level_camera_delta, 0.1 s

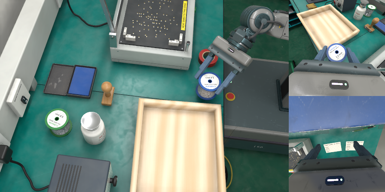R -37 628 1097, 0 100 0, 13 0 99, 110. L 200 725 459, -54 62 -57, -72 0 69, 63. Camera 808, 2 87 49, 100 -3 0

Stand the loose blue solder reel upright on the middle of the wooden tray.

R500500500500500500500 L476474462500509501490
